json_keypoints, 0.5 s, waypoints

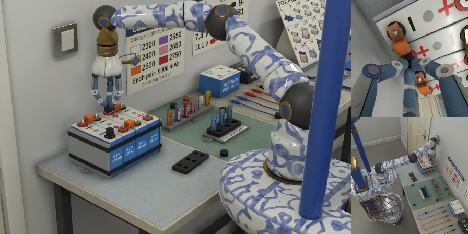R 647 70 155, 1 0 -100, -58 81 0, 6, tips 0 -11 146, 10 6 146, -9 5 146. Base. Camera -502 1179 853, 57 -70 -43, -77 -63 2
{"arm": {"points": [646.4, 69.8, 274.5, 654.7, 59.5, 154.6, 639.8, 80.2, 154.5], "thumb": [0.0, -10.6, 146.4], "index": [9.5, 5.7, 146.3], "middle": [-9.2, 5.3, 146.4]}, "base": [0.0, 0.0, 0.000]}

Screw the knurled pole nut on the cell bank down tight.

{"arm": {"points": [647.5, 69.0, 268.1, 641.5, 57.3, 148.1, 653.7, 80.3, 148.1], "thumb": [0.0, -10.9, 146.8], "index": [9.4, 5.8, 146.9], "middle": [-9.3, 5.2, 146.5]}, "base": [-0.3, 0.0, 0.000]}
